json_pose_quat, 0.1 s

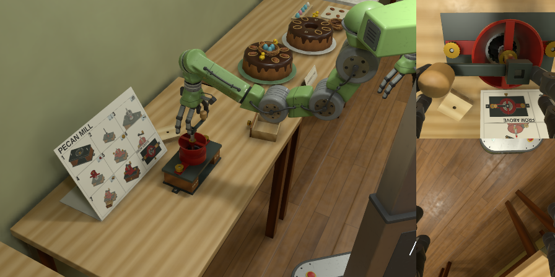R 342 -185 1082, 0 0 -100, 0 100 0, 126, tips 18 -74 147, 18 74 147, -18 74 147, -18 -74 147. L 388 613 1029, -1 1 -100, -72 69 2, 94, tips 19 51 146, 18 -59 146, -18 -70 147, -18 70 147. Base. Camera -929 876 2078, 74 -18 -64, -23 -97 1
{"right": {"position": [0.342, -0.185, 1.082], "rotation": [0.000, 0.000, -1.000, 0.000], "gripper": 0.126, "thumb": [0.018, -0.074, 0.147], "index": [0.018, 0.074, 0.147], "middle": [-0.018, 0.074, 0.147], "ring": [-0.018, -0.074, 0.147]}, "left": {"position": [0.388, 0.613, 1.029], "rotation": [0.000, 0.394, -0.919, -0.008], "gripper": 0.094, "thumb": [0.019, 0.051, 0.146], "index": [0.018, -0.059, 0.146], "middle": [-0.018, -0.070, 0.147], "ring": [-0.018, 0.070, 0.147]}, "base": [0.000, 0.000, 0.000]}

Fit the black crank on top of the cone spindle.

{"left": {"position": [0.388, 0.614, 1.024], "rotation": [0.000, 0.394, -0.919, -0.009], "gripper": 0.079, "thumb": [0.019, 0.039, 0.146], "index": [0.018, -0.044, 0.148]}}
